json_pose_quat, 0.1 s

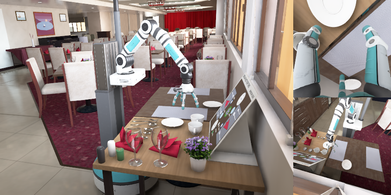R 578 -186 112, 1 0 -100, 12 99 0, 158, tips 0 -89 147, 84 -28 147, 52 72 147, -52 72 147, -84 -27 147. Base. Camera 765 -1757 659, -28 91 -30, 96 28 -4
{"arm": {"position": [0.578, -0.186, 0.112], "rotation": [0.003, 0.061, 0.998, 0.000], "gripper": 0.158, "thumb": [0.000, -0.089, 0.147], "index": [0.084, -0.028, 0.147], "middle": [0.052, 0.072, 0.147], "ring": [-0.052, 0.072, 0.147], "little": [-0.084, -0.027, 0.147]}, "base": [0.000, 0.000, 0.000]}

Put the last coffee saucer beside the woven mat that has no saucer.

{"arm": {"position": [0.550, -0.230, 0.115], "rotation": [0.002, 0.035, 0.999, 0.000], "middle": [0.053, 0.072, 0.147], "ring": [-0.052, 0.072, 0.146], "little": [-0.085, -0.027, 0.147]}}
